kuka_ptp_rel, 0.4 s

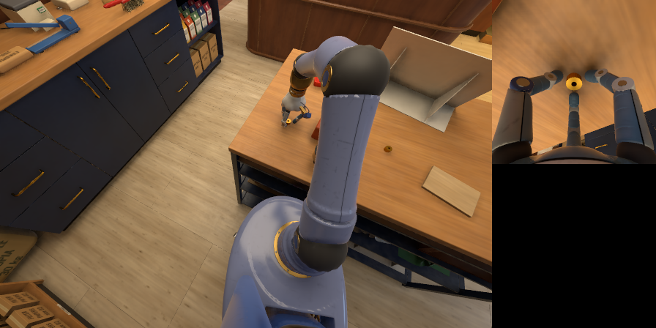R joints -5 36 0 90 0 54 -86, 569 50 18, 0 0 -100, -3 100 0, 39, tips 0 -27 146, 24 14 147, -24 14 146. Torso joints 462. Base. Head 8 62. Camera 4 160 627, 47 6 -88, 14 -99 0

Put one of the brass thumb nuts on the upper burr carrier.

GRIP(23.8)
SET_thumb({thumb_x 0.0, thumb_y 4.1, thumb_z -1.3})
SET_index({index_x -4.4, index_y -2.5, index_z -0.1})
SET_middle({middle_x 3.4, middle_y -2.5, middle_z -0.4})
